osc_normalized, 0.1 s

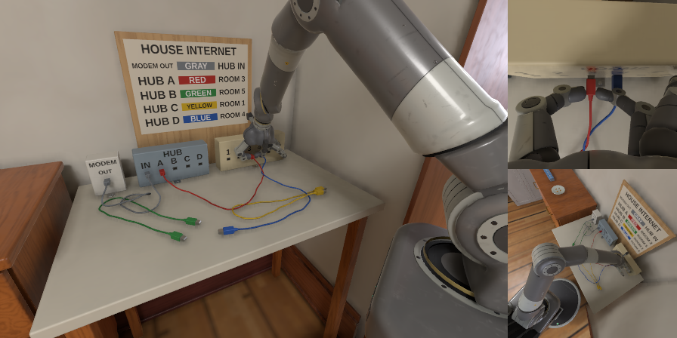R 701 -291 872, 41 -26 -87, -48 -88 4, 14, tips 0 -22 157, 30 126 155, 0 15 160, -30 126 155. Base. Camera 164 402 1223, 55 -72 -42, -79 -61 1

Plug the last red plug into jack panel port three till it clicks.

[-0.030, 0.011, -0.006, -0.002, -0.011, -0.001, 0.72, 0.000, 0.000, 0.000, 0.000, 0.000, 0.000, 0.000, 0.000, 0.000, 0.000, 0.000, 0.000, 0.000, 0.000, 0.000]
